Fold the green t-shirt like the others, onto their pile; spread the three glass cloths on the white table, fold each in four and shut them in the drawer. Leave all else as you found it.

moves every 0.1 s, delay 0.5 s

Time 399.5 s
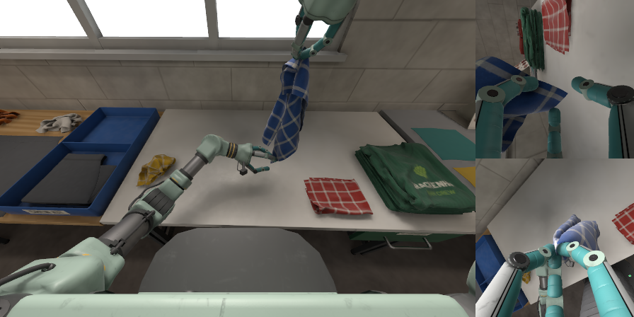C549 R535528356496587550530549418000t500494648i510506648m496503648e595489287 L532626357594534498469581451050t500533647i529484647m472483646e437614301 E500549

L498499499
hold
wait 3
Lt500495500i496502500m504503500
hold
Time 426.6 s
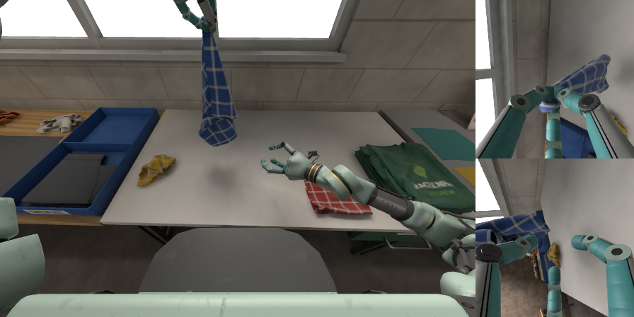C548 R530610348435534568484581444050t500467647i529516646m471516646e627594270 L483519374523577560552542426000t500505648i504496648m492493649e415504306 E500549

R501498499500495500500e502493503 L499499496505519516500
R501499499500495500500 L498499496505519516500
R501499498500495500500 L498499496504519516500
R500499498500495500500 L498498496504519516500
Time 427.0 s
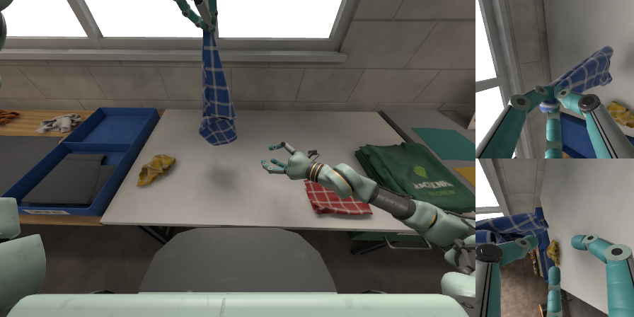C549 R530610348432534565486581443050t500467647i529516646m471516646e628594269 L483519374523577559536550421000t500505648i504496648m492493649e415505307 E500549

R500498499500494500500 L498498496505518516500
R500499499500494500500 L499499495505518515500
R500498499500495500500 L498499495505518515500
R500499499500495499500 L498499496505519515500
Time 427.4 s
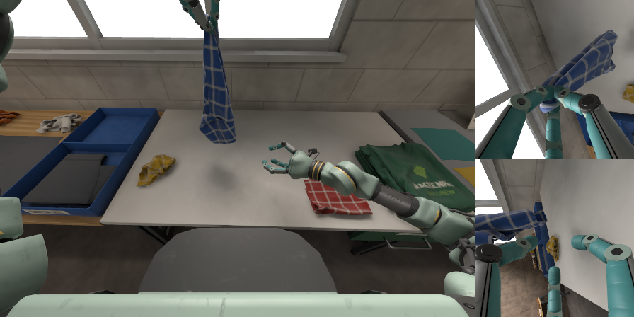C548 R530610348429534561490581443050t500467647i529516646m471516646e629592269 L483519373521578559510558419000t500505648i505496648m492493649e416506307 E500549

R499498498500495500500 L498498496505519516500
R499498498501494500500 L498498496505519516500
R500499499500495500500 L498498495505519516500
R500499499500495500500 L498499495504519515500
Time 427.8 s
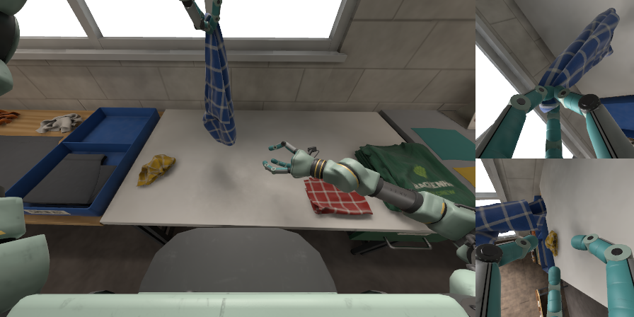C549 R531610348424534556493581442050t500467647i529516646m471516646e630586271 L482519372519579559479562424000t500505648i505496648m492493649e416506308 E500549

R499499499500495500500 L498499495504519515500
R499498498500495500500e500482511 L498499496503519516500
R499498498500495499500e500486509 L498499496503519516500
R499498499500496499500 L498498496503519516500
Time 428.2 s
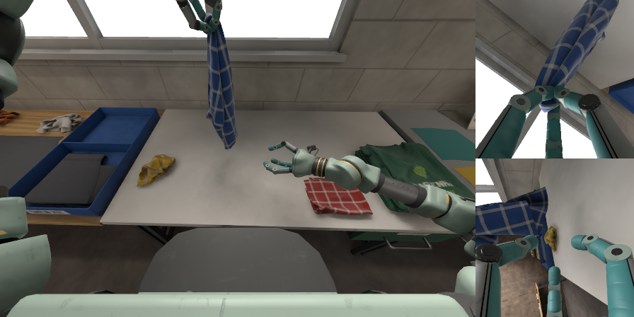C549 R531610347422534552496581442050t500467647i529516646m471516646e631583272 L482519371518579559456560433000t500505648i505496648m492493649e417507309 E500549

R499498499500495500500 L498498495503519515500
R498499498500495500500 L498498495503519515500
R498498498500495500500 L498499495503519515500
R498498498501495500500 L498499495504519515500
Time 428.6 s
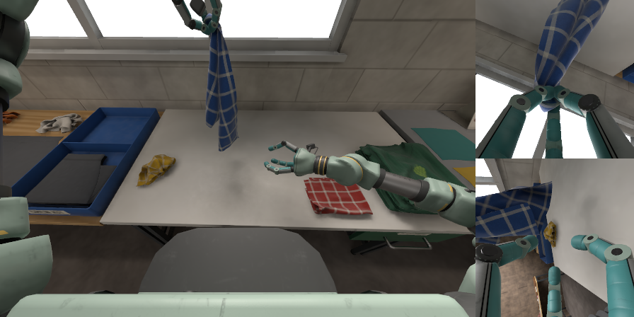C549 R531610347419534547500581442050t500467647i529516646m471516646e632577275 L482519370517579559433553448000t500505648i505496648m492493649e417508310 E500549

R498498498500495500500 L497499495504519516500
R499498498500495500500 L497499495503519516500
R499498499500495500500 L497498495503519516500e505507506
R499498499500495500500 L498499495503519515500
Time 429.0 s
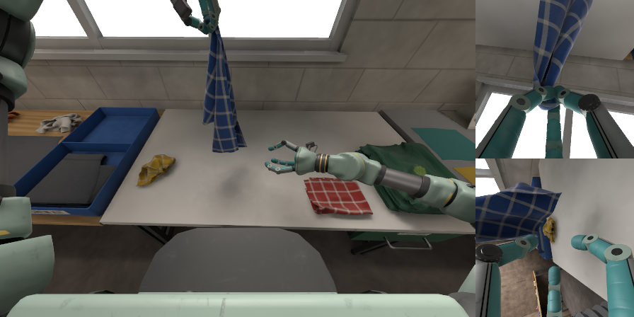C549 R531610347417534543503581442050t500467647i529516646m471516646e632576276 L482518369516580558416541465000t500505648i505496648m492493649e418509310 E500549

R499499499500495500500 L498499495503519515500
R499499499500495500500 L497499495503519515500
R499498498500495500500 L497498495503519515500
R499498498501495500500 L497498495503519516500
